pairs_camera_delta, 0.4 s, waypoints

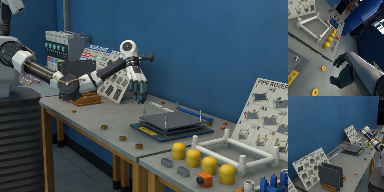R -24 13 1835, -11 98 16, 45 19 -87, 35, tips 15 22 124, 24 72 125, 6 72 125, -10 40 66, -21 39 60. Base. Camera 615, 0 -98 -22

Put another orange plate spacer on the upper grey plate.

position x=+0 y=+0 z=+0 grip=-1 thumb thumb_x=+0 thumb_y=+0 thumb_z=+0 index index_x=+0 index_y=+0 index_z=-1 middle middle_x=+0 middle_y=+0 middle_z=+0 ring ring_x=+0 ring_y=+0 ring_z=+0 little little_x=+0 little_y=+0 little_z=+0 | base forward=-19 left=-61 turn_left=+6.0
